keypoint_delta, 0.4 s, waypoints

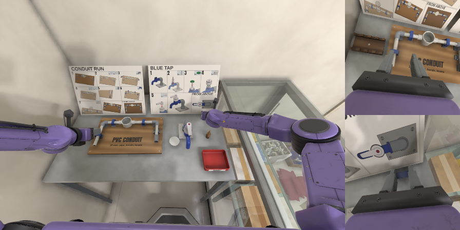R 216 661 550, 5 70 71, 100 0 -8, 32. L -386 559 358, 0 77 64, 100 0 1, 46. Base. Camera 676, 0 77 64, 100 0 0

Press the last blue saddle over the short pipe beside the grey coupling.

R468361471511502498489501501 L500500500
